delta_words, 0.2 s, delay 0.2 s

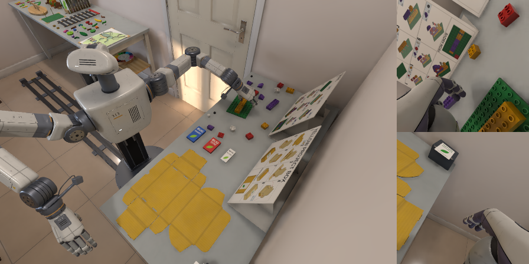R -421 800 190, 0 100 0, 66 0 -75, 96, tips 15 -12 123, 21 106 124, 4 106 125, -13 107 122, -28 104 102. L 274 865 922, 24 90 37, -82 -1 57, 69, tips 15 -6 124, 24 -90 125, 6 -91 125, -10 -40 66, -21 -39 60. Base. Camera 930, -2 78 63, 100 2 0

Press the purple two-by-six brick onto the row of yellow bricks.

R right 1 L right 98 down 2 away 17 tipnear 12 cw 7 tipleft 9 close 21t500491500i500512500m500513500l500500500 B500500500
